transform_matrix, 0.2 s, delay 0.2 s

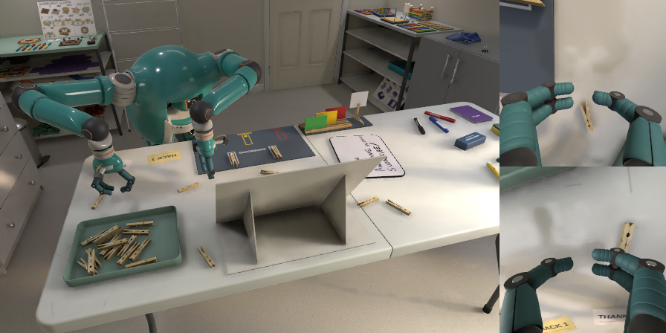R 461 -398 774, 0 1 -100, -52 -85 -1, 24, tips 0 -21 130, 12 20 131, -12 20 130. L 548 -103 776, 0 0 -100, 96 -27 0, 24, tips 0 22 129, 12 -19 130, -12 -20 130. Base. Camera 1426 -489 1451, -70 44 -57, 55 83 -3
right matrix: 0.852 -0.523 0.004 0.461 -0.523 -0.852 0.007 -0.398 0.000 -0.008 -1.000 0.774; gripper: 0.024; thumb: 0.000 -0.021 0.130; index: 0.012 0.020 0.131; middle: -0.012 0.020 0.130
left matrix: 0.270 0.963 0.003 0.548 0.963 -0.270 0.001 -0.103 0.002 0.003 -1.000 0.776; gripper: 0.024; thumb: 0.000 0.022 0.129; index: 0.012 -0.019 0.130; middle: -0.012 -0.020 0.130
base: 0.000 0.000 0.000

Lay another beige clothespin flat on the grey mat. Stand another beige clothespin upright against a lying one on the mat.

right matrix: 0.828 -0.561 -0.001 0.451 -0.561 -0.828 0.000 -0.467 -0.001 0.000 -1.000 0.764; index: 0.012 0.020 0.130
left matrix: 0.005 1.000 0.005 0.542 1.000 -0.005 -0.006 -0.149 -0.006 0.005 -1.000 0.765; gripper: 0.025; index: 0.012 -0.020 0.130
